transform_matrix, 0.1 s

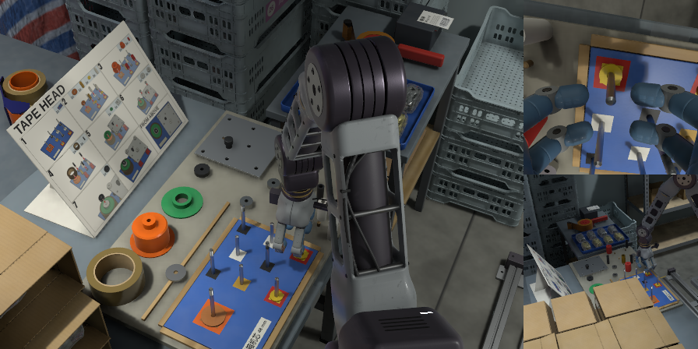R 579 -313 72, 1 -1 -100, -18 98 -1, 32, tips 18 -24 130, 18 24 130, -18 24 131, -18 -24 131. Base. Camera 232 489 1169, 32 -61 -72, -89 -46 0
matrix: -0.984 -0.176 0.006 0.579 -0.176 0.984 -0.008 -0.313 -0.005 -0.009 -1.000 0.072; gripper: 0.032; thumb: 0.018 -0.024 0.130; index: 0.018 0.024 0.130; middle: -0.018 0.024 0.131; ring: -0.018 -0.024 0.131
base: 0.000 0.000 0.000

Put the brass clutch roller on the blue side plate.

matrix: -0.984 -0.176 0.005 0.578 -0.176 0.984 -0.005 -0.313 -0.004 -0.006 -1.000 0.090; thumb: 0.018 -0.025 0.130; middle: -0.018 0.024 0.130
